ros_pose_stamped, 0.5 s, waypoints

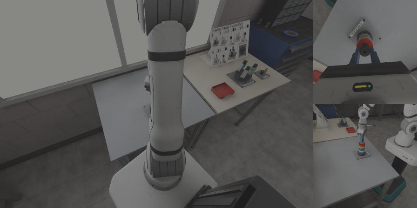R 373 -218 159, 0 0 -100, 82 58 0, 30. Camera -20 103 755, 46 -38 -80, -64 -77 0
pose: {position: {x: 0.3732, y: -0.2178, z: 0.1592}, orientation: {x: -0.459, y: -0.888, z: 0.000, w: 0.001}}
gripper: {position: 0.0300}

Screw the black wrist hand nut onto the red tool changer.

pose: {position: {x: 0.3733, y: -0.2178, z: 0.1542}, orientation: {x: -0.459, y: -0.888, z: 0.000, w: 0.000}}
gripper: {position: 0.0170}
